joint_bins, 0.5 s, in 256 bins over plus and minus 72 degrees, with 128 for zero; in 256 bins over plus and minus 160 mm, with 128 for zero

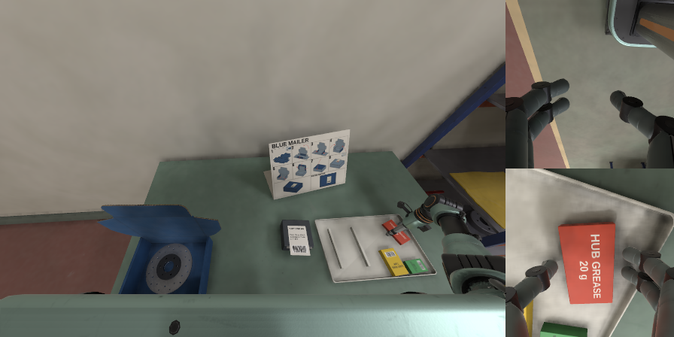R joints 16 46 40 47 -71 31, 384 -654 823, 0 1 -100, 40 -92 -1, 71, tips 0 -44 146, 12 43 147, -12 43 147. L joints -64 8 91 7 -40 90, -144 285 702, -24 0 -97, 0 -100 0, 44, tips 0 31 145, 12 -30 147, -12 -30 147. Torso joints 840. Base. Head 0 52. Camera 126 -2 1596, 62 0 -78, 0 -100 0

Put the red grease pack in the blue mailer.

131 127 124 127 130 126 140 128 130 128 128 126 128 128 126 128 128 128 128 128 128 128 90 128 128 128 128 128 128 128 128 128 128 128 128 128 128 128
